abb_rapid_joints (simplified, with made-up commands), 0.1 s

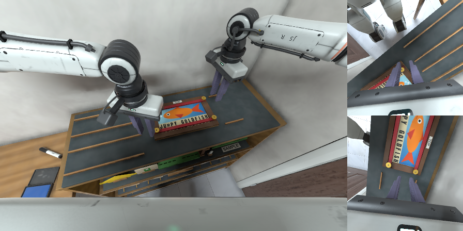R joints 94 33 -96 83 -86 86 119, 533 -179 91, 1 0 -100, 93 36 1, 29. L joints 100 32 -101 120 94 -81 -107, 360 93 91, 1 0 -100, 23 97 0, 30. Torso joints 319. Base. Head 0 54. Camera 143 0 485, 58 0 -81, 0 -100 0
T_ROB_R: MoveAbsJ [94.0,32.9,-96.5,82.7,-86.5,85.9,118.6], v10, fine, tool0;
T_ROB_R: g_MoveTo 29.5;
T_ROB_L: MoveAbsJ [99.8,31.9,-100.7,119.6,94.2,-81.0,-106.6], v10, fine, tool0;
T_ROB_L: g_MoveTo 29.6;
Set_torso [318.6];
Set_base [0.0,0.0,0.0];
Set_head [0.0,54.3];

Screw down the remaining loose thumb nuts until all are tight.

T_ROB_R: MoveAbsJ [96.1,40.6,-95.7,90.1,-85.3,88.4,114.9], v400, fine, tool0;
T_ROB_L: MoveAbsJ [102.5,37.4,-99.3,126.7,96.9,-82.8,-105.1], v300, fine, tool0;
Set_base [-0.2,0.0,0.0];
Set_head [-0.2,54.2];
